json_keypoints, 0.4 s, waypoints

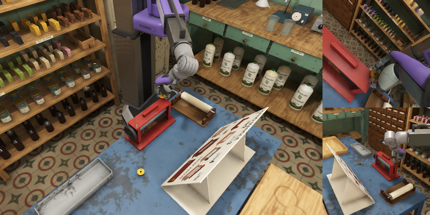R 362 -500 147, 3 1 -100, -100 4 -3, 24, tips 16 27 122, 24 66 123, 6 65 123, -8 31 78, -18 32 70. Base. Camera 747 -1151 852, -36 60 -72, 85 53 2
{"arm": {"points": [358.3, -501.0, 267.4, 384.3, -501.3, 148.2, 340.5, -499.4, 146.7], "thumb": [15.6, 27.0, 121.9], "index": [23.5, 66.4, 123.2], "middle": [6.2, 65.4, 123.3], "ring": [-8.4, 31.0, 77.8], "little": [-17.8, 31.8, 69.7]}, "base": [0.0, 0.0, 0.000]}

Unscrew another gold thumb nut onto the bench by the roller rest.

{"arm": {"points": [359.0, -503.2, 267.3, 372.2, -490.5, 147.9, 352.6, -510.1, 146.9], "thumb": [16.5, 42.8, 116.7], "index": [22.6, 57.4, 120.8], "middle": [5.4, 55.0, 119.3], "ring": [-8.3, 29.3, 71.1], "little": [-15.3, 31.0, 62.6]}, "base": [0.5, 0.8, 0.000]}
